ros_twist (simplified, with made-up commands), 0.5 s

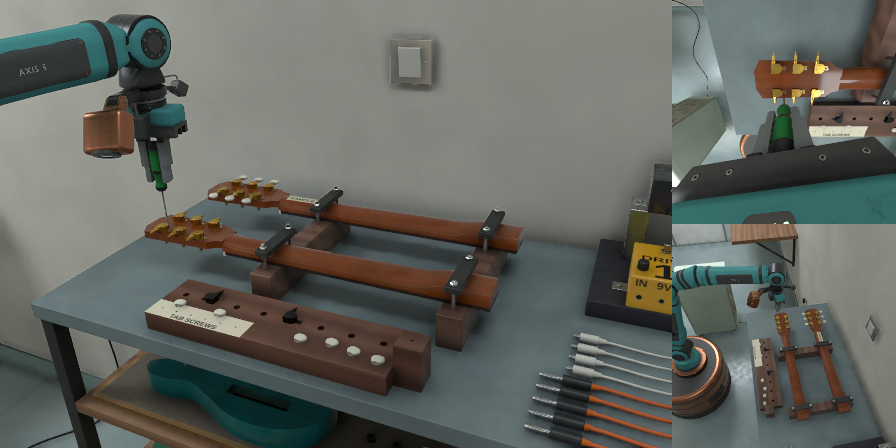R 727 -153 194, -1 0 -100, 17 -98 0, 20. Base. Camera -72 -845 555, 83 37 -42, 39 -92 -4

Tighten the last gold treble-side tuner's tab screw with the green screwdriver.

twist: {linear: {x: 0.000, y: -0.002, z: 0.002}, angular: {x: 0.01, y: -0.02, z: 1.74}}
gripper: {position: 0.000}
cmd_vel: {linear: {x: 0.000, y: 0.000}, angular: {z: 0.000}}
